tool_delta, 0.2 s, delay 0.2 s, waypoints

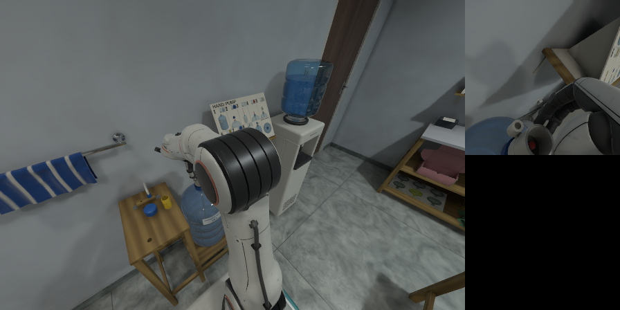R -182 573 609, -1 100 0, 39 0 92, 49, tips 21 32 176, 34 102 178, 8 101 177, -14 61 79, -31 59 72. Base. Camera 698, 0 60 80, 100 0 0

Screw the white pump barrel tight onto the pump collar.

R501499501500499594485t504527493i498485497m500489497r499500500l501500501 B500499500
